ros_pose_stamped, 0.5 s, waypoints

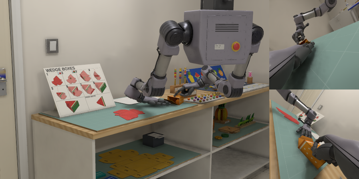R 540 -92 839, 14 35 -93, 34 86 38, 0, tips 33 78 95, 27 111 121, 5 40 64, -11 37 59, -27 36 54. L 515 104 765, 0 -38 -93, 0 93 -38, 29, tips 56 -104 74, 30 -143 97, 5 -153 102, -20 -145 98, -44 -122 85. Base. Camera -1569 935 1297, 94 -31 -17, -31 -95 0
right_pose: {position: {x: 0.5405, y: -0.0922, z: 0.8390}, orientation: {x: 0.182, y: 0.964, z: 0.190, w: 0.037}}
right_gripper: {position: 0.0000}
right_thumb: {thumb_x: 0.0330, thumb_y: 0.0779, thumb_z: 0.0947}
right_index: {index_x: 0.0266, index_y: 0.1113, index_z: 0.1210}
right_middle: {middle_x: 0.0050, middle_y: 0.0404, middle_z: 0.0641}
right_ring: {ring_x: -0.0112, ring_y: 0.0370, ring_z: 0.0590}
right_little: {little_x: -0.0268, little_y: 0.0360, little_z: 0.0545}
left_pose: {position: {x: 0.5147, y: 0.1042, z: 0.7648}, orientation: {x: -0.001, y: -0.982, z: 0.191, w: 0.002}}
left_gripper: {position: 0.0292}
left_thumb: {thumb_x: 0.0557, thumb_y: -0.1037, thumb_z: 0.0742}
left_index: {index_x: 0.0303, index_y: -0.1427, index_z: 0.0967}
left_middle: {middle_x: 0.0050, middle_y: -0.1531, middle_z: 0.1023}
left_ring: {ring_x: -0.0201, ring_y: -0.1447, ring_z: 0.0976}
left_little: {little_x: -0.0443, little_y: -0.1224, little_z: 0.0854}
base: {forward: 0.0000, left: 0.0000, turn_left: 0.000}

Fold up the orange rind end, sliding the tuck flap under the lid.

right_pose: {position: {x: 0.5412, y: -0.0941, z: 0.8259}, orientation: {x: 0.162, y: 0.969, z: 0.186, w: 0.033}}
right_thumb: {thumb_x: 0.0330, thumb_y: 0.0776, thumb_z: 0.0949}
right_index: {index_x: 0.0269, index_y: 0.1105, index_z: 0.1207}
right_middle: {middle_x: 0.0050, middle_y: 0.0403, middle_z: 0.0648}
right_ring: {ring_x: -0.0110, ring_y: 0.0371, ring_z: 0.0589}
right_little: {little_x: -0.0267, little_y: 0.0358, little_z: 0.0546}
left_pose: {position: {x: 0.5072, y: 0.0971, z: 0.7672}, orientation: {x: 0.018, y: -0.981, z: 0.191, w: -0.003}}
left_gripper: {position: 0.0289}
left_index: {index_x: 0.0301, index_y: -0.1427, index_z: 0.0972}
left_middle: {middle_x: 0.0050, middle_y: -0.1529, middle_z: 0.1024}
left_ring: {ring_x: -0.0201, ring_y: -0.1450, ring_z: 0.0970}
left_little: {little_x: -0.0444, little_y: -0.1224, little_z: 0.0854}
base: {forward: 0.0001, left: -0.0001, turn_left: 0.000}
